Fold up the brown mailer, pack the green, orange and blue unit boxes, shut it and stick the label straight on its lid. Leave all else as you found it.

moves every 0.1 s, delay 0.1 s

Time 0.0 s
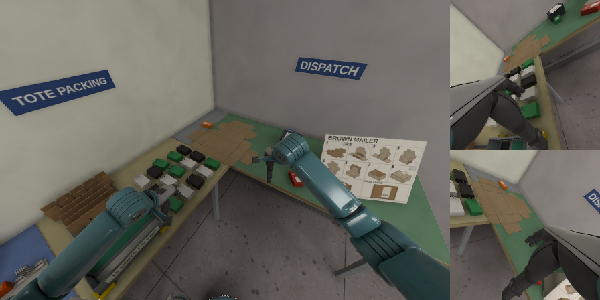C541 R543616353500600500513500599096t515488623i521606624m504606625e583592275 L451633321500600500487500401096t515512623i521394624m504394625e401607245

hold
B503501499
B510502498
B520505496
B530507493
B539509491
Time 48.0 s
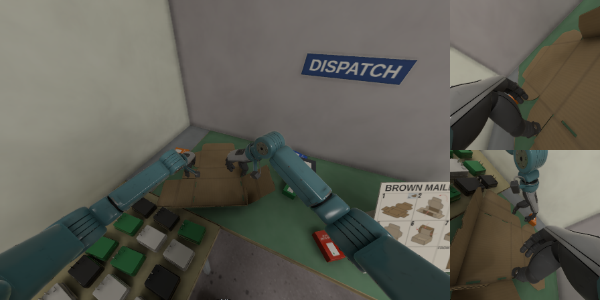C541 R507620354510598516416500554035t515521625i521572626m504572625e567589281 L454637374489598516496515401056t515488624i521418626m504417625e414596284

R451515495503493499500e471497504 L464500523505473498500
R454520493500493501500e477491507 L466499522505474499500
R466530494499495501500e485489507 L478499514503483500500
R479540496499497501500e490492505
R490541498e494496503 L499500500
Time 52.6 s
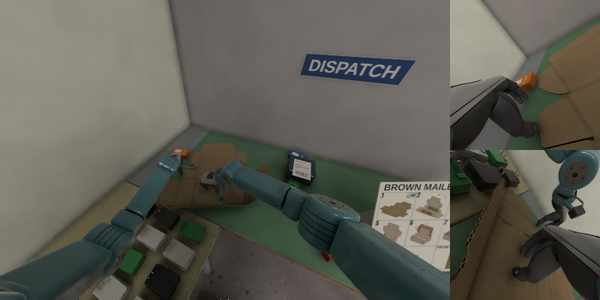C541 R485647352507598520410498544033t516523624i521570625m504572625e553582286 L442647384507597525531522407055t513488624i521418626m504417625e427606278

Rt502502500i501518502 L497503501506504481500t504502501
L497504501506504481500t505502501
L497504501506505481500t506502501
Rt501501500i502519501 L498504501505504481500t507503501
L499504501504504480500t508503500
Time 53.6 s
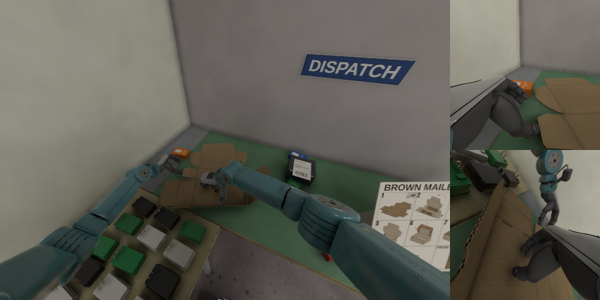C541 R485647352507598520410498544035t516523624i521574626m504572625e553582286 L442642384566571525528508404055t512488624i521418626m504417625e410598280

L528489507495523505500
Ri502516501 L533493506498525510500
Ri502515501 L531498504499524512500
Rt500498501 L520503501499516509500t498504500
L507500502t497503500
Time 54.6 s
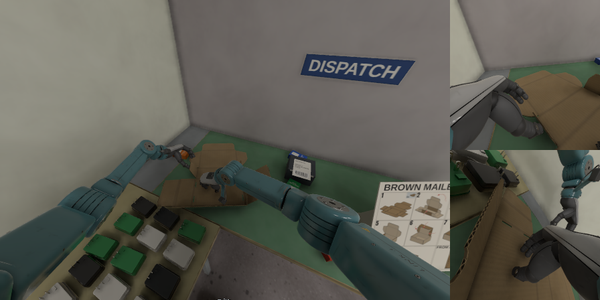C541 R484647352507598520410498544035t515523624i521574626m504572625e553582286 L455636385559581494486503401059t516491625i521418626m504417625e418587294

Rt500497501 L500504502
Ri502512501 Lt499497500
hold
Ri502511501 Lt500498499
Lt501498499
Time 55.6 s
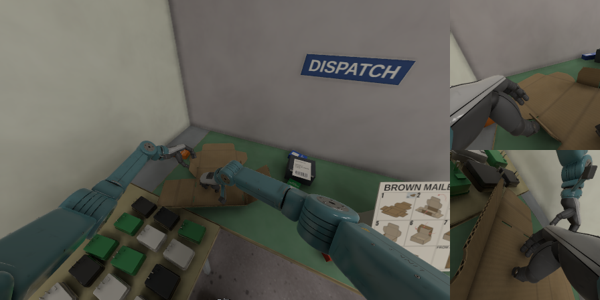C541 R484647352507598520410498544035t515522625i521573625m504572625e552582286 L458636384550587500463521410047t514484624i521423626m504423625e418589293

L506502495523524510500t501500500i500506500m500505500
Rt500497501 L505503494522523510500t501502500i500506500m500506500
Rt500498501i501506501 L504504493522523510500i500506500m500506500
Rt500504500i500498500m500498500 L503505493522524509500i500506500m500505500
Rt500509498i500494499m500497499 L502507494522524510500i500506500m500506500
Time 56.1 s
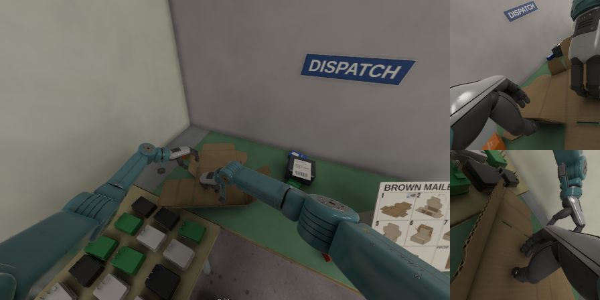C541 R484647352507598520410498544036t515522624i521573625m504572625e552582286 L460637381537591519425541449038t515485624i521432626m504432626e420590293

Rt501510498i500493499m500497499 L502507494522523510500i500506500m500506500
Rt501509498i500494499 L501507494522523510500i500506500m500506500
Rt501503500i500496500m500500501 L499507496518519508500i500506500m500506500
Rt501499501i501498501m500501501 L499506500i500506500m500506500
Rt501497501i501499501 L498505502502502501500i500506500m500506500
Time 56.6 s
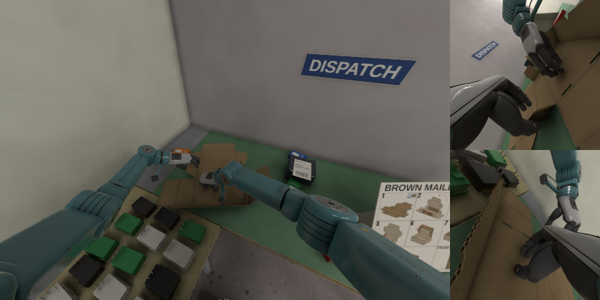C541 R484648352506598520410497544026t515529623i520570624m504569625e552582286 L461640378534586539408538497030t515485624i521441626m504440626e422588295

R507514498498500497500m500501500 L498504502i500506499m500506499
Rt500496501i501500500 L498502502i500506499m500506499
Rt500495501m500501500 L498502501t500494500i500503499m500501499
Rm500501500 L497502501t500487499i500505498m500502499
Ri501500501 L497502501t501481497i499509496m500503498
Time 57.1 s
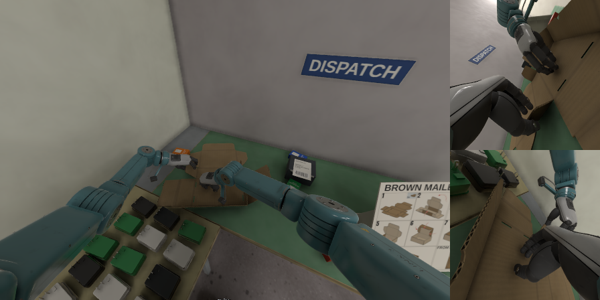C541 R484648352506598520410497544027t515529623i520571624m504571625e552582286 L459641378534586539407538497020t515483624i521449625m504447625e422588295

Rt500494501 L498502501t501481496i499510496m500505498
L498503501
L498502501t501489497i499507498m500505499
L498502501i499509497m500504499
Lt501488497i499510496m501505499
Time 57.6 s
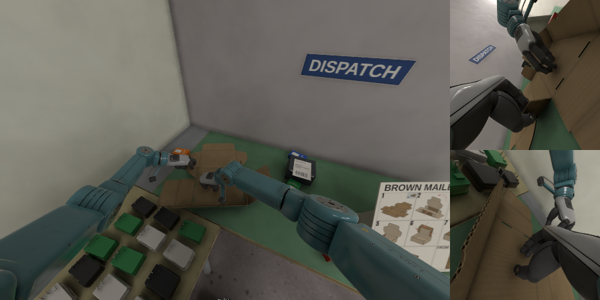C541 R484648352506598520410497544028t515528623i520570625m504571625e552582286 L458641378534586539407538497000t516469622i520455623m504454622e422587296

Lt501487497i499511495m501504500
Lt501486496
Lt501485496m500503500
hold
hold
L504498497500503501500
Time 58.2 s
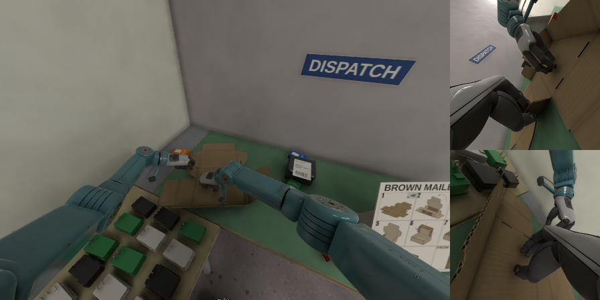C541 R484648352506598520410497544028t515528623i520570625m504571625e552582286 L458641378534586539407538497000t516470623i521456623m505457623e422587296

L508494493501507503500
L509493489501508507500
L509494486500506510500
L508496484500504512500
L508498482500503513500e481506487
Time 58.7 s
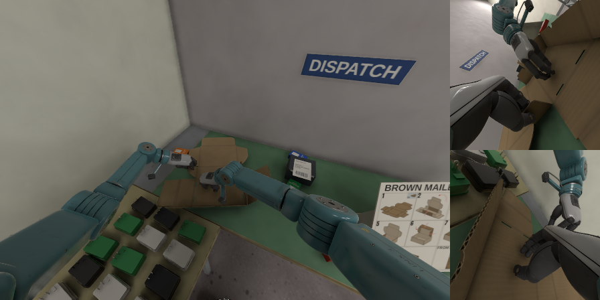C541 R484648352506598520410497544029t515527623i521570625m504571625e552582286 L461637374527588538404527507000t514470623i521457623m505457624e417591291

L506500481501503511500
L504502480501505507500t505484495m500503498
L501505480500508504500
L498508481500510503500
L496510483500513503500t507484496
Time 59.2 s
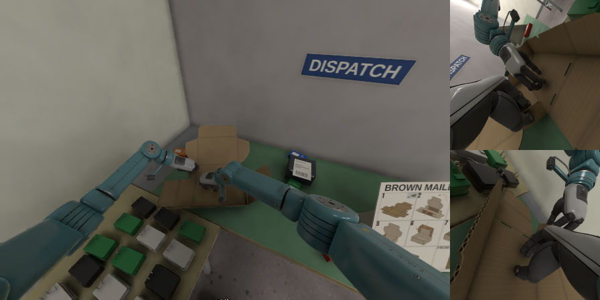C541 R484647352506598520410497544029t515527623i521569625m504571625e553582286 L463637365517590539402512516000t513470623i521457623m504457623e410592286

L495512485499516504500
L495514486500516507500
L496515487501513509500
L497511492500508506500
L499507497
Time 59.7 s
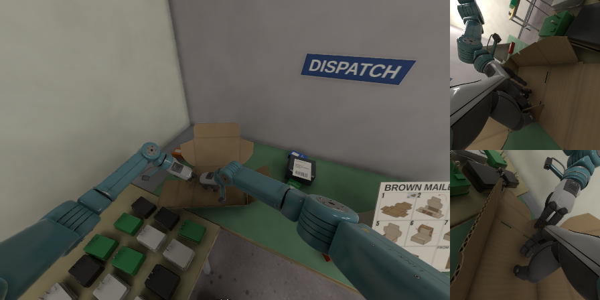C541 R484647352506598520410497544029t515527623i521570625m504571625e552582286 L460641358517591538408501540000t514470624i521457623m504457623e410591287

hold
hold
hold
Re496507494
R506514499e493513491 Lt506484495i498508496
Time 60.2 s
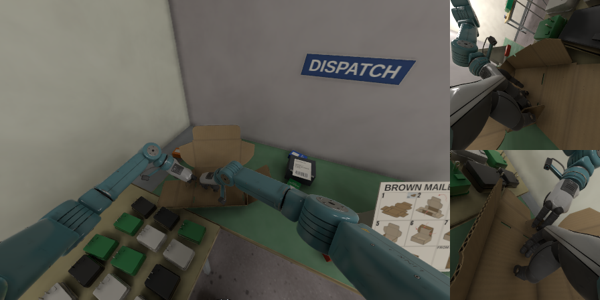C541 R484647352506598520410497544029t515527623i521570625m504571625e552583285 L460641358517591537409500541000t515470624i521457623m504457623e410591287

Re492515489
Re491514489
Re490513488
Re490512488
R507514498e491510490
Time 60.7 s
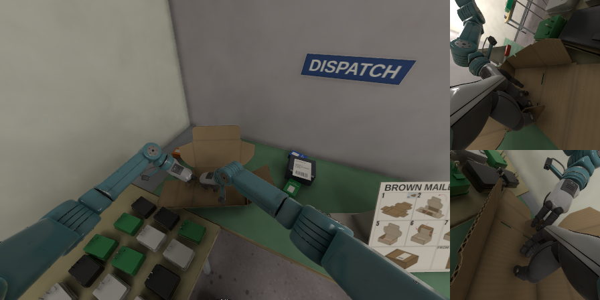C541 R483647352506598520410497544029t515526623i521569625m504571625e548589281 L460641358517591537409500541000t515470624i523458623m504457623e410591287

hold
hold
Lt507483494i496509495
hold
hold
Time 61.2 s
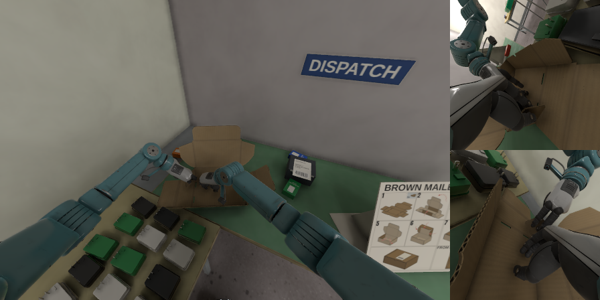C541 R483648352506598520410497544029t515526623i521569625m504571625e547590279 L460641358517591537409500541000t515470624i521457623m504457623e410591287

Li498508496
R510505499499501497500t500494501i500504501m500503500
R518485498499502497500t500482503i500516503m500515502e526497506
R524466499499504497500t500471502i500527501m500527502e541489513
R525455497500507498500t501469498i500529498m500528500e543485513 Li496509495
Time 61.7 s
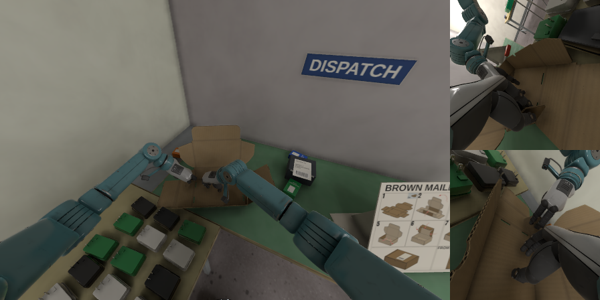C541 R489640351509598520411499546061t515509626i521586628m504585627e557589281 L460641357517591537409500541000t516470624i523458623m504457623e410591286

R528457495500509499500t501478496i500520496m500521498e539489506
R531457495500510501500e535492501
R534464493499513505500t500496499 Li498508496m500504498
R536478490496516512500i500501500
R537489488494518518500e534520474
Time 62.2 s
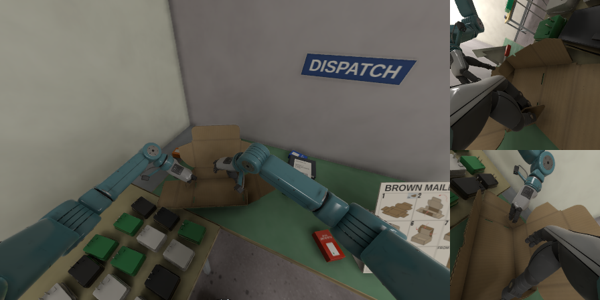C541 R506621347505599516424493565096t515487623i521606624m504606625e577588280 L460641357517591537409501541000t516470623i520457623m503457623e410591287

R537495488493518520500
R536498488493518521500
R536498487493518521500 Lt506484495i500507496
R535498487493518521500
R535499487493518521500
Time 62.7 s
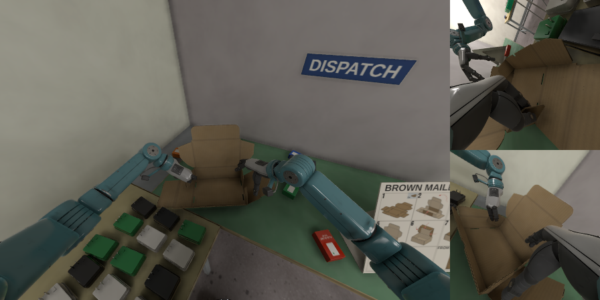C541 R524619340470595508456479587096t515487623i521606624m504606625e594597261 L460641357517591537409501541000t516470623i519457623m503457623e410591287

R535499487494518521500
R535499486494518521500
R534499486493518521500
R534500486493517521500
R534501486493517521500
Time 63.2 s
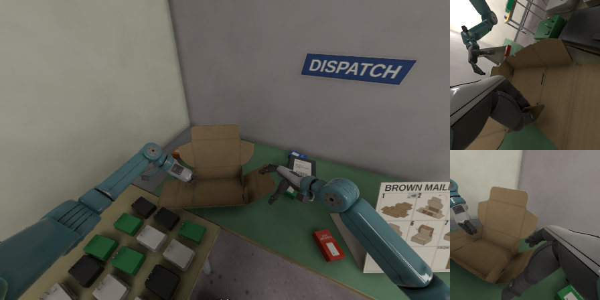C541 R542617333438578512496481598096t515487623i521606624m504606625e604602239 L460641357517591537409501541000t516470623i519457623m503457623e410591287

R534503485493518521500 Lt505484495i500507497
R529514488494515518500
R520532493497509511500
R508542497499505505500
R494539499
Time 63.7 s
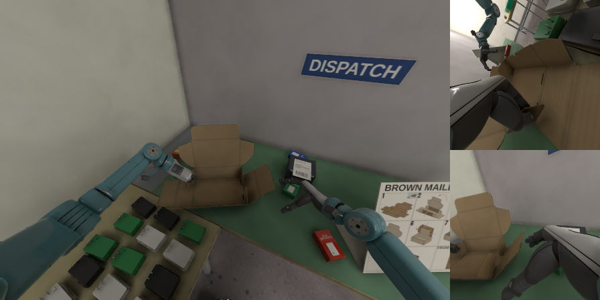C541 R554628328424560522522491597096t515487623i521606624m504606625e605603224 L460641357517591537409501541000t516470623i518457623m503457623e410591287

R483526499503498500500
R477511499509494500500 Lt504484495i502506497m501504497
R475498499514491500500
R477491500517490500500e506495509
R478490500518491499500 Li498507497
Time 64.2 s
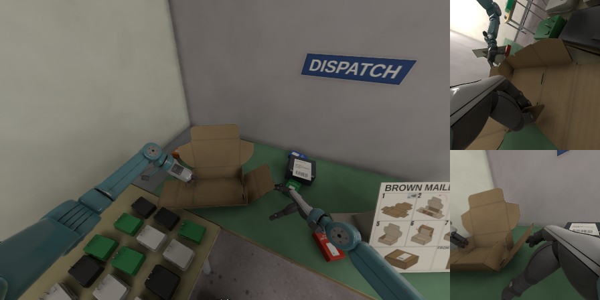C541 R543632327421556524511474596096t515487623i521606624m504606625e604604226 L460642357517591537409500541000t516470623i522457623m504457622e410591287

R476491501518493497500
R471492501518495496500 L501503499500496500500
R469493501517496495500 L505504500501487500500
R474496500514498495500 L509504499501480500500
R485499501509500497500 L511504499500477500500
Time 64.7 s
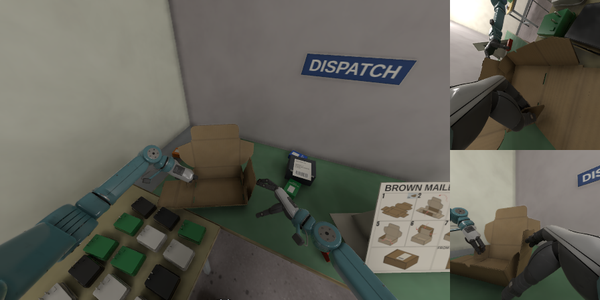C541 R529628328422552534500445584096t515487623i521606624m504606625e590612225 L462642357510591540403500526000t516470623i519457623m503457622e408594283

R494501501504501499500 L511505500500477499500
R496501500502501500500i501500500 L511505501501477499500
R496501501502501500500 L510506501501477499500t503484495i501506497
R496501501502501499500 L510507502500477499500
R496501501502501499500 L510509503499477499500
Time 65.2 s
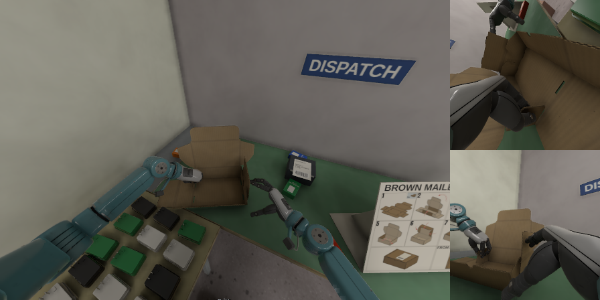C541 R526628328423551539501441580096t515487623i521606624m504606625e585614223 L467642357494590542401500484000t515470623i520458622m504457622e408599276

R495501500502501499500 L510510505498477498500
R496502501502501499500 L508513505498478498500
R496501501502501500500 L507516505498480498500
R496501501502501500500 L504521504498484499500
R495501501502501499500 L501524502498491499500i500503499
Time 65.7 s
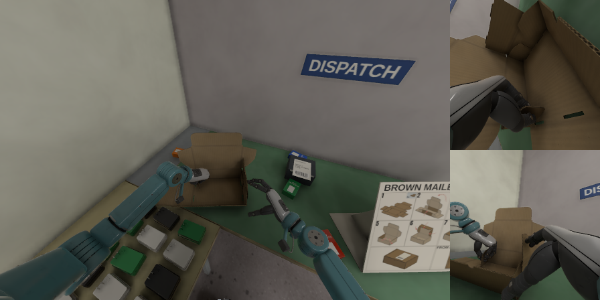C541 R524629329425550543503437578096t515487623i521605624m504606625e580616222 L471646360482592536414502450000t514471623i520459622m504457622e418606274

R494502501503502499500 L500521500498496500500
R491504501506502498500i501501500e479505496
R488506502507502498500e473506496 Lt503483495i499506497m501502500
R487506503508502498500
R489505502506502498500
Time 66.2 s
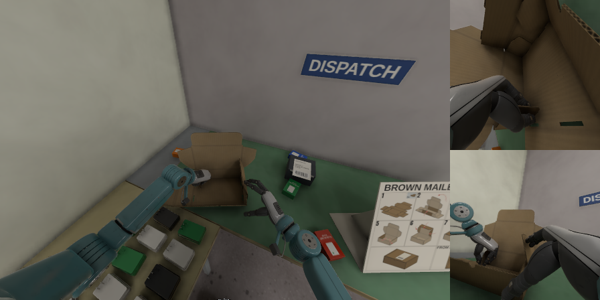C541 R520630329428547551504429571096t515487623i521606624m504606625e568618220 L472648360480592535416502447000t513471623i519459622m504457623e420606273

L498513499
R497501502501500499500
hold
hold
R498505503504500503500t500505502i501491502m500495500
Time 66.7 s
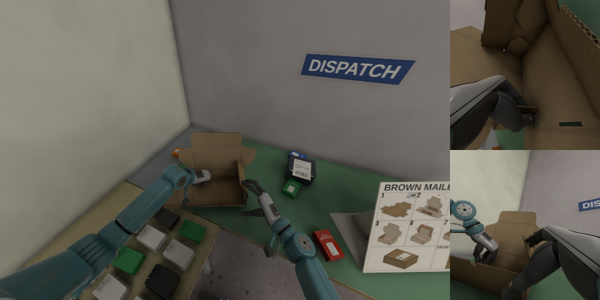C541 R518631330429546554504427568096t515487623i521607624m504606625e564618220 L472648360480592535416502446000t512471623i519459622m504457623e420606273

R497507504509502505500t500511502i501485502m500490500e470500505
R497505504507501503500t500511501i500484501m500488500e484500506
R498503504502498500500t500512500i500486501m500488500e503500506
R499502503500497499500t500510500i500500501m500488500e510501506
R498502503500497498500t500511500i500502501m500488500e509500506
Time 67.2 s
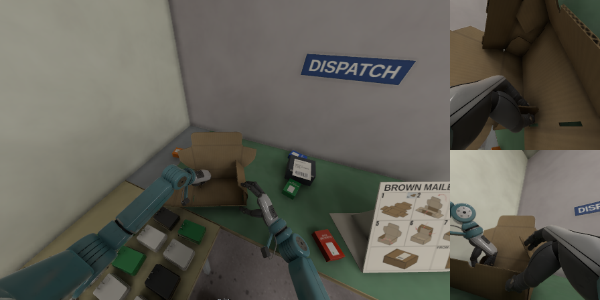C541 R518631331427537557508421561076t516503624i521596625m504591625e558619222 L472648360480592535416502446000t512471623i519459622m504457623e420606273

R498501504500496498500t500506500i500493501m500498500e508500507
R498501504499495498500t500505500i500491500
R497502504499495498500
R497501504500495498500
R497501504500495499500m500499500
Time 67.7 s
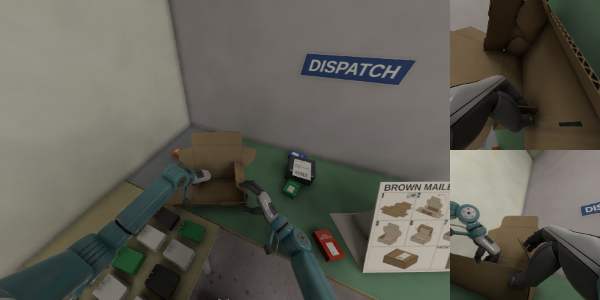C541 R517631332424539552501420561067t516508625i521591625m504589625e562618226 L472648360480592535416502446000t512471623i519459622m504457623e420606273

R498501504501495499500
R498502504501495498500i500498500
R497502505501494498500t500505500i501495500m500496500
R497501505501493498500
R497502505502493498500i501497500
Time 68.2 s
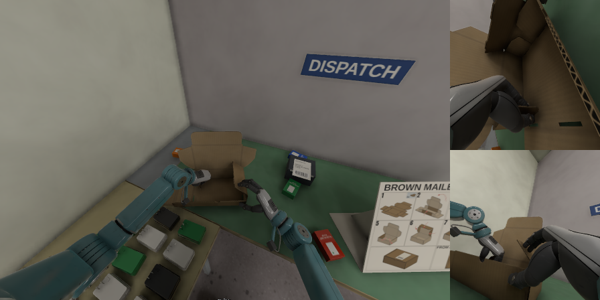C541 R516631333420539546494419558062t516510625i521587625m503587625e565618231 L472648360480592535416502446000t512471623i519459622m504457623e420606273

R496502505501493497500t499505500i500496500m501495500
R496502506500492496500t500505500i500495500m501496500
R496503505496490493500
R495503505493490490500
R496504504492493491500m500499500
